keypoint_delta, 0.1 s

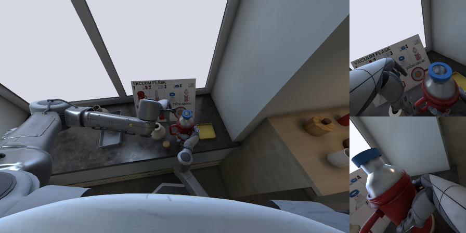R 69 672 386, -35 44 83, 92 1 38, 94, tips 9 -6 133, 26 106 136, 7 104 136, -10 103 132. L -23 552 405, 29 96 1, 1 0 -100, 60, tips 10 1 134, 17 -102 136, 7 -47 80, -11 -43 71. Base. Head 3 54. Camera 771, 0 81 58, 100 0 0

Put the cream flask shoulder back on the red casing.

R500500500514500505487499494t485540499i500488502m499483499r500496500 L475530505467507502473507493t500500500i500500500m500500500r500500500 B500500500
